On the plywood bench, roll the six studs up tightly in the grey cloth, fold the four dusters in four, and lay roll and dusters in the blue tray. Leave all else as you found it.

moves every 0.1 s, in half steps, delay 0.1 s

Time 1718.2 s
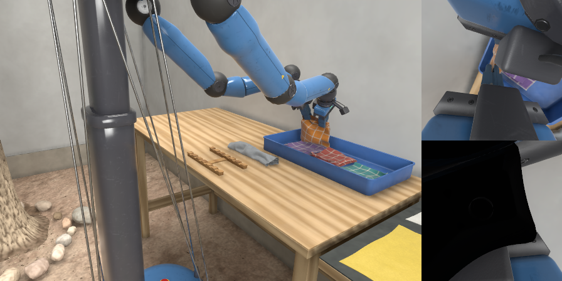C519 R624591570521584550563449559006e555539485 L612586582549584524444551434003e507545545

R484508489500506500500 L485508491498504501500
R485506491498504501500 L489506494501504502500
R489506494 L491504495501504502500
hold
hold
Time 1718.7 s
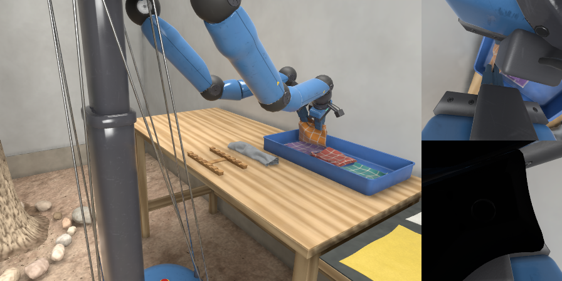C519 R621593568523585548566450556006e551543483 L609588580549585522441550436003e504548544

hold
R499498498501502502500 L500500500
hold
R494504496 L494504496500502500500
R490510493498502501500 L489510494
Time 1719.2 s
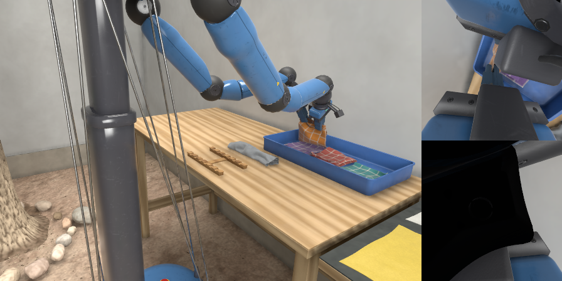C519 R620593567522585548567451556006e551544482 L609588579549585521441550437003e504548544

R485514491498504501500 L486516493498504501500
R483516492498504501500 L484520489498506501500
R482520488498504501500 L482522488498506501500
R481520486498506501500 L480522489499506503500
R482520488499506503500 L480522489497506503500
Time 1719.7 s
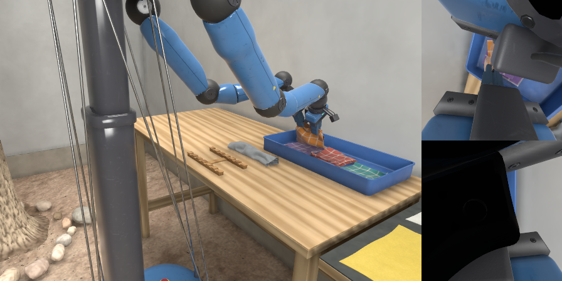C519 R616598565523586546569452554006e548547480 L604594577549586518437548439003e500551543

R483520490499504503500 L484522489
R485518491499504503500 L485522491499504503500
R487518490 L487520490499504503500
R488516492498502501500 L488518492498504501500
R488516492496504502500 L488518492498504501500
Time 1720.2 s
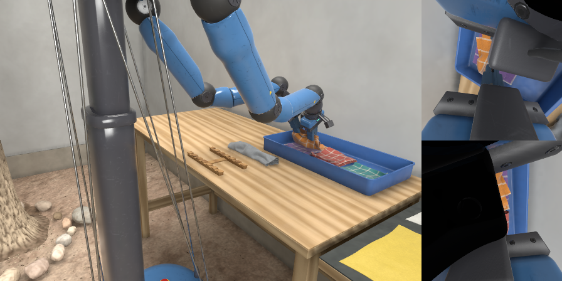C519 R612603562523587544572454552006e544551478 L600600574547587514434546440003e497554542

R488516492499504503500 L488518492499504503500
R488516492499504503500 L488516492499504503500
R490514493 L490516493499504503500
R491512495498502501500 L491514495499504503500
R491512495499504503500 L491514495498504501500
